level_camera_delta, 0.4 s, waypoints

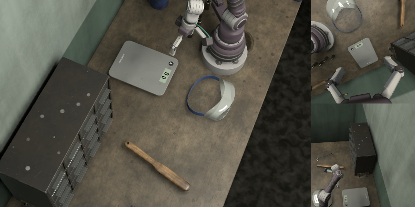R 136 1381 883, -13 99 -2, -57 -9 -82, 92. Camera 1676, 4 90 44, 100 -4 0

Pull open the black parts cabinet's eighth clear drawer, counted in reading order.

R493505496493506498491
